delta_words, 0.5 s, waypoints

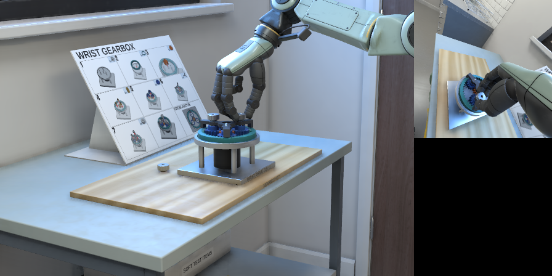R 70 308 1487, -1 100 -1, -95 -1 -32, 16, tips 18 39 148, 32 74 149, 8 74 149, -13 49 74. Camera 451, 0 24 97, 100 2 0

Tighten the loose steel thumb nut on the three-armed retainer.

R left 1 near 1 tipaway 1 cw 36 close 15t504525491i497487495m500489496r500502495
